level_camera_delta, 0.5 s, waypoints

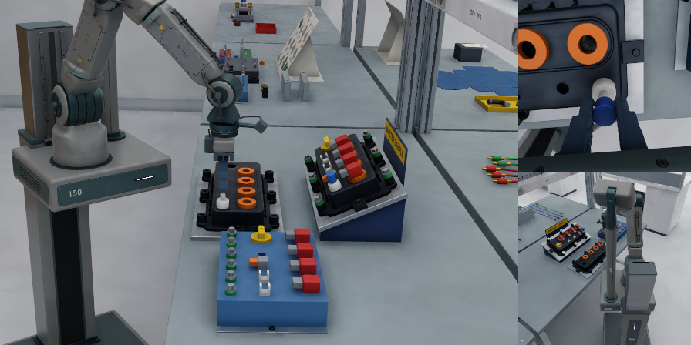R -65 652 1628, 0 100 0, 3 0 -100, 21. Base. Camera 780, 1 36 93, 100 -3 0

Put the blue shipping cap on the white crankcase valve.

R499524502500500500489 B500500500
